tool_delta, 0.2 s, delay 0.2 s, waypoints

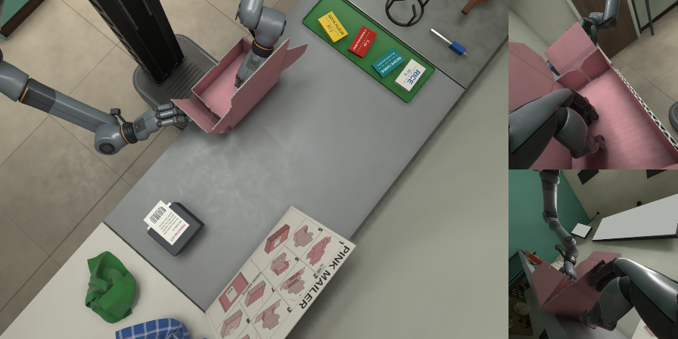R -228 932 294, 80 54 26, 51 -84 16, 46, tips 17 15 124, 26 78 125, 6 78 124, -15 78 121. L -17 993 431, 1 100 -1, 53 0 85, 30, tips 18 -24 123, 26 -70 124, 6 -71 124, -15 -72 121. Base. Camera 1011, 1 99 13, 100 -1 0

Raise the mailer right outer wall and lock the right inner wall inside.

R510531521522517486511t500494500i501510499m500506500r499506500 L500503508501500501502t500501500i500499500m500500500r500500500 B500500500
